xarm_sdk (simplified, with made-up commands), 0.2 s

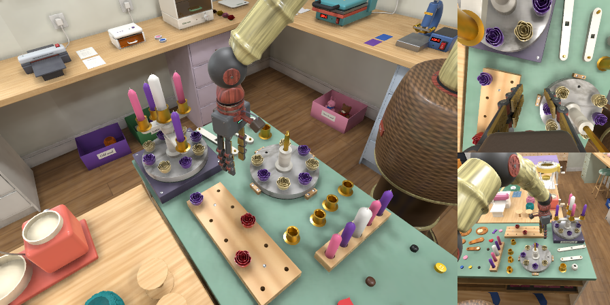R 631 322 104, 0 0 -100, -40 -92 0, 49. Camera 468 812 639, 25 -67 -70, -96 -28 -7
arm.set_servo_cartesian([631.4, 322.4, 103.7, 179.8, -0.1, -23.7])
arm.set_gripper_position(316)

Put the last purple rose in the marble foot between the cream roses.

arm.set_servo_cartesian([663.9, 365.7, 103.3, 180.2, -0.3, -23.7])
